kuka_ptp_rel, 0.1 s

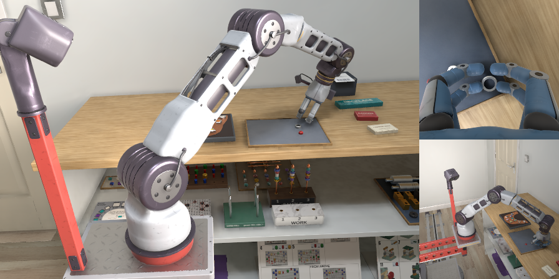R joints 52 45 69 18 76 -31, 780 -468 16, 15 30 -94, 89 -45 0, 8, tips 18 -14 128, 18 10 127, -18 19 131, -18 -19 131. Torso joints 216. Base. Camera -352 -149 518, 89 2 -45, -1 -100 -5

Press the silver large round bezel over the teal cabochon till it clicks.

PTP_REL {A1 -0.30, A2 -1.33, A3 1.27, A4 0.05, A5 -0.04, A6 0.28}
GRIP(0.0)
